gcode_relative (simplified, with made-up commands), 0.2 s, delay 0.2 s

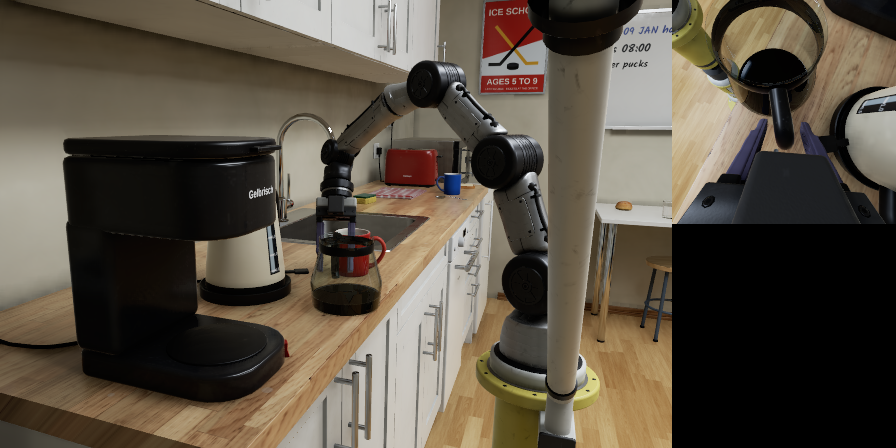R 382 -134 56, -15 43 -89, 94 34 0, 48. Camera 12 800 339, 36 -91 -19, -93 -37 0

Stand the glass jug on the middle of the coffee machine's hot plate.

G91 G1 X-0.9 Y0.9 Z-2.8
